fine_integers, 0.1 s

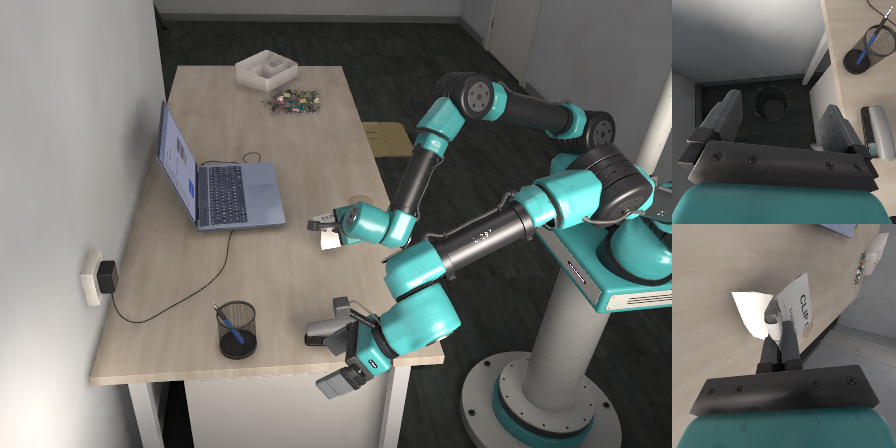R 735 -87 78, 17 -78 -60, 16 -58 80, 2. L 860 492 210, 76 -14 -64, -27 -95 -12, 94. Camera 1002 1141 965, -17 -80 -57, -98 17 4
73530,-8680,7822,21976,2664,976,243,85982,49166,21038,27920,-4731,13372,9395

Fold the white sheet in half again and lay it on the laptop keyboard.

73221,-7870,6697,21790,1927,975,507,85986,49176,21037,27918,-4732,13370,9395
